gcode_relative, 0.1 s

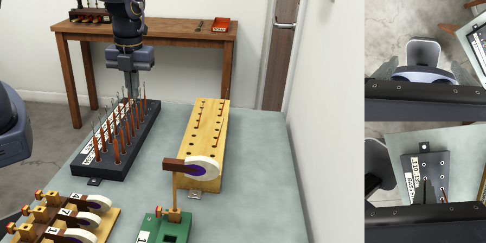R 396 -286 70, 1 0 -100, 65 -76 0, 2. L 377 -5 286, 0 0 -100, 0 -100 0, 110. Camera 23 -953 417, 54 68 -50, 78 -63 0

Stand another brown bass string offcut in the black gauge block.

T1 G91 G1 X0.0 Y0.0 Z0.0 A0.0 B0.0 C0.0 S23.7
